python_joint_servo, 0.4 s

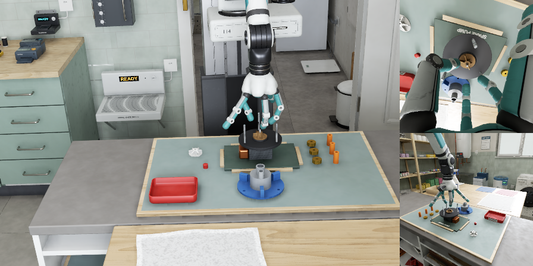R joints -1 38 106 0 37 -44, 581 7 144, 0 0 -100, 70 71 -1, 48, tips 0 -32 147, 113 -36 129, 19 26 146, -19 26 147, -111 -36 131. Torso joints 834. Base. Camera 2062 -191 849, -90 1 -44, 4 100 -6
arm.servo_j([-0.013, 0.657, 1.842, -0.007, 0.643, -0.774])
arm.gripper.move(0.048)
arm.move_thumb(0.000, -0.032, 0.147)
arm.move_index(0.113, -0.036, 0.129)
arm.move_middle(0.019, 0.026, 0.146)
arm.move_ring(-0.019, 0.026, 0.147)
arm.move_little(-0.111, -0.036, 0.131)
torso.move(0.834)
base.move(0.000, 0.000, 0.000)

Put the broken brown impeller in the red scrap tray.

arm.servo_j([-0.011, 0.733, 1.828, -0.003, 0.580, -0.782])
arm.move_thumb(0.000, -0.032, 0.146)
arm.move_little(-0.113, -0.037, 0.129)
